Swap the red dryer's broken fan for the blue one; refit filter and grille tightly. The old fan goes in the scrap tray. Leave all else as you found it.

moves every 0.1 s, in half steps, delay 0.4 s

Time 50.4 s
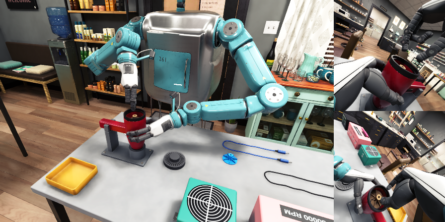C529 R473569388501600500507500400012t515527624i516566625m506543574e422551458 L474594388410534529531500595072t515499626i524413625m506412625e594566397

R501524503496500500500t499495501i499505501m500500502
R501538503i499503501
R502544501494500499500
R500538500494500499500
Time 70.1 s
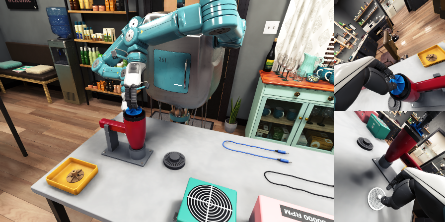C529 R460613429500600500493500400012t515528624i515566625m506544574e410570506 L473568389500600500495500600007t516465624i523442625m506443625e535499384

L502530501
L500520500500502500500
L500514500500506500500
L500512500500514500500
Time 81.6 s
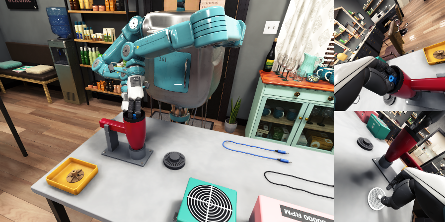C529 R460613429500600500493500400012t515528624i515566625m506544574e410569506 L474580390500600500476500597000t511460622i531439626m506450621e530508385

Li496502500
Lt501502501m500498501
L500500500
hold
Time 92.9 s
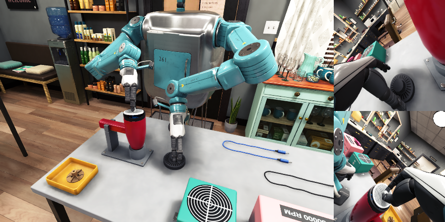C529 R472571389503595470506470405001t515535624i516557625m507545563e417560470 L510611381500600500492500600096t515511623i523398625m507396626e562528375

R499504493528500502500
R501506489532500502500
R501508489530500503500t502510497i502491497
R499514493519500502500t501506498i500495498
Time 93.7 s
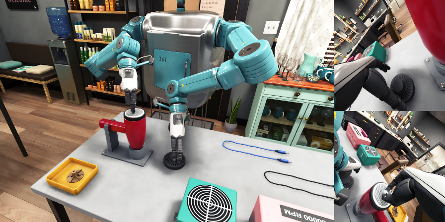C529 R472573389501600495507495400001t516535624i516557625m507545563e420554462 L510611381500600500492500600096t515511623i523398625m507396626e562528375

R497532501t501514495i503485494
R497536501t501515495i503485494
R497538501
hold
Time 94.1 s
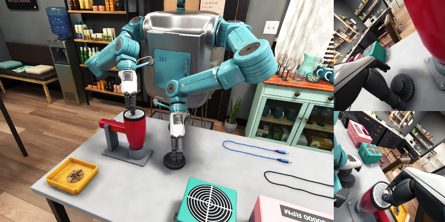C529 R472575388501600499507499400001t516535624i516557625m507545563e421554461 L510611382500600499492501600096t515511623i523398625m507396626e562528375

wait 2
R499528502t500508498i501492498 L500520496
R499518502t500501500i500500501 L498538495502500501500
R499510502t500499500i500501500 L498548495e501536507
R499502502t500498500i500502500 L499546497e505542509
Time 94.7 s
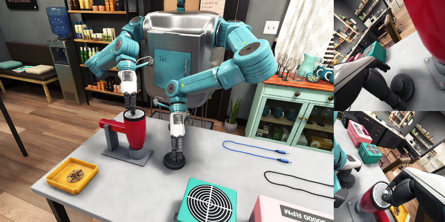C529 R472575388502600498507498400001t516535623i517557625m507545563e421554461 L510611382500600499492501600096t515511623i523398625m507396626e562528375

R499500502t500498500i500503500 L500538500e505536509
R499498502t500497500i500503500 L500526500
R499494502t500491500i499511500m500499504 L500514500
R500490500
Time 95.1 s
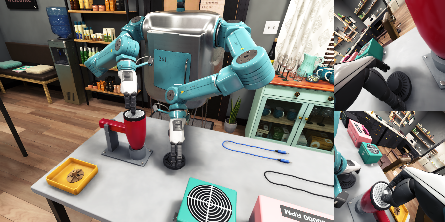C529 R472575388501600500507500400003t516533624i517557625m507545563e421553461 L510619381500600500492500600096t515511623i523398625m507396626e562532375

R498472499t499494500m500499508
R493454501498500499500i499503500m500499507
R472434509492496498500m500500506
R445426518486490498500m500500504
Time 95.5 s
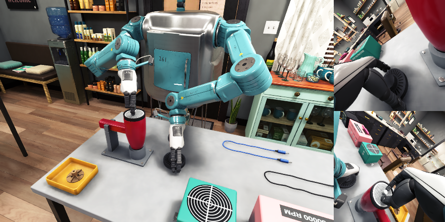C529 R472574389501600500507500400012t516528624i516565625m507544564e421553461 L510623381500600500492500600096t515511623i523398625m507396626e562538377

R418438528482488496500e432482561
R402456533478486494500
R393472535478484496500
R391482535478484496500
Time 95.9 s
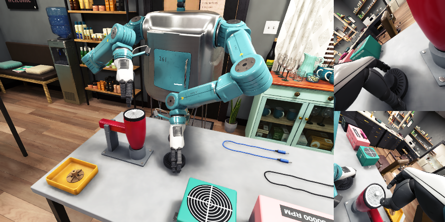C529 R468563390502600496508496400018t515524624i515570625m507543572e419549460 L510624381500600500492500600096t515511623i523398625m507396626e562538377

R389492534478486494500
R388498536478486494500
R388506536478484496500
R391512535478484496500
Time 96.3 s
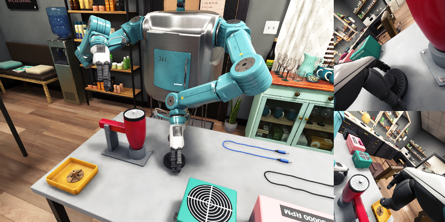C529 R448554396506598481519480404018t515523624i515570625m507543574e405548477 L510623381500600500492500600096t515511623i523398625m507396626e562538377

R399518532480488495500
R412522527484490497500
R440524520489494499500
R464524510
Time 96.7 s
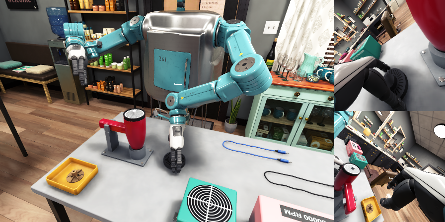C529 R425554403512593466528464411018t515523624i515570625m507543574e396548501 L510623381500600500492500600096t515511623i523398625m507396626e563538377

R485516504
hold
hold
hold
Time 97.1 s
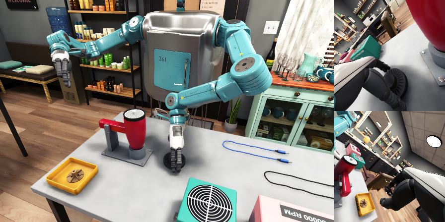C529 R409558408517589457532454417018t515523624i515570625m507543574e396549514 L510623381500600500492500600096t515511623i523398625m507396626e562538377

hold
Lt500494501i500501500m499502500
Lt500492501i500503500m499504500
Li500502500
L502500501t500495500i501499499m500504500
Lt500496500i501493498m500504500
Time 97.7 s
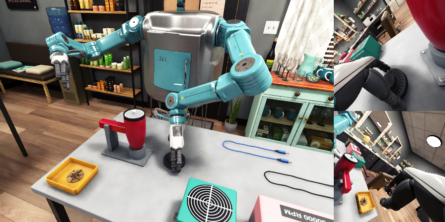C529 R408559408516589458532455417018t515523624i515570625m507543574e396549515 L510623381500600500492500600096t515511623i523398625m507396626e562538377

Lt500501500m500504500
Lt500501500m500504500
Lm500504500
Li500497499m500504500
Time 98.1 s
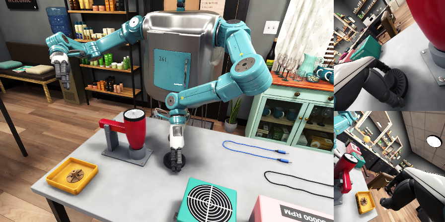C529 R408559408516589458532455417018t515523624i515570625m507543574e396549515 L510623381500600500492500600086t515503624i523404627m506400626e563538377

Lm500505500
Lt500494501i499500500m500502500
Lt500483501i500505501m500506499
Lt501472500i499510502m500511499
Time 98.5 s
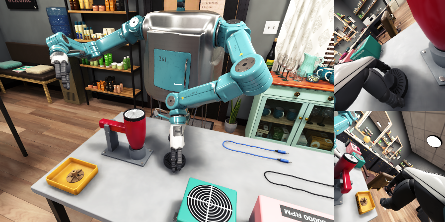C529 R408559408516589458532455417018t515523624i515570625m507543574e396549515 L510623381500600500492500600087t515503624i524399626m506405626e563538377

Lt501473500i500510502m500514499
L500496500t501474499i500508501m500516499
L500478500m500516499
L497454501
L497426501t500473499i499506501e510456489
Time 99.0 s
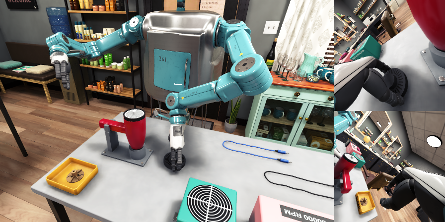C529 R408559408516589458532455417018t515523624i515570625m507543574e396549515 L510623381500600500492500600080t516499625i523403627m506405625e563538377

L496404500e510442487
L491394500501502498500e511438490
L486392502e505438494
L480392504500502500500e497438496
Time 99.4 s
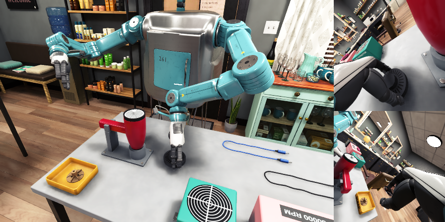C529 R408559408516589458532455417018t515523624i515570625m507543574e396549515 L510619381500600500492500600079t516499625i524405627m506406625e564535376

L472394507e487438498
L463396507
L454400509501502498500
L441408512e450436512
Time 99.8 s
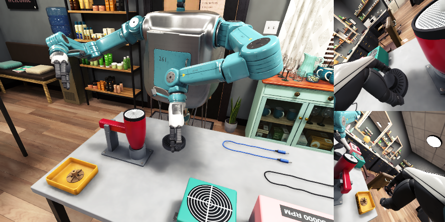C529 R408559408516589458532455417018t515523624i515570625m507543574e396549515 L508598381500600500493500600079t515499625i523405627m506406625e566523374

L430420513500502500500e436428518
L414438517e424448524
L405462519e416466529
L409494519500502500500e413476534
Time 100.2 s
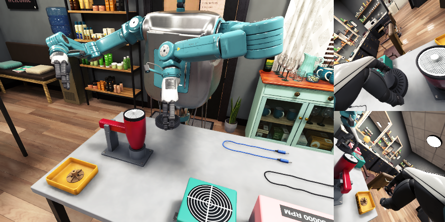C529 R408559408516589458532455417018t515523624i515570625m507543574e396549515 L501576383500600500494500600079t515499625i523405627m506406625e562511374

L422522514e426494529
L452534508
L480534504
L497522501
